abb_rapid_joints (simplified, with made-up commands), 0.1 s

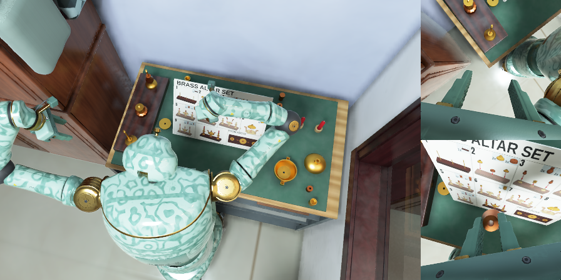R joints 126 53 -64 132 -121 135 22, 417 -201 308, 31 5 -95, 19 -98 1, 23. L joints 145 73 -66 114 -112 158 -71, 342 311 410, 13 -29 -95, -92 -40 -1, 58. Torso joints 164. Base. Camera -115 -197 1444, 35 0 -94, -6 -100 -2
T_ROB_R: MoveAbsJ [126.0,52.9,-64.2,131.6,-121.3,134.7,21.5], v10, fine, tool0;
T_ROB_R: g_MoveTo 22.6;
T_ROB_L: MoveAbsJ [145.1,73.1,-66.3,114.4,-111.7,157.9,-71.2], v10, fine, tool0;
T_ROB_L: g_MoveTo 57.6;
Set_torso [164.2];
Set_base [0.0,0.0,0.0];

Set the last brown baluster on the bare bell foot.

T_ROB_R: MoveAbsJ [124.8,41.6,-64.5,129.8,-123.2,133.4,29.9], v500, fine, tool0;
T_ROB_R: g_MoveTo 1.0;
T_ROB_L: MoveAbsJ [145.1,73.1,-66.3,114.4,-111.6,157.8,-71.2], v10, fine, tool0;
Set_base [0.0,0.1,0.0];
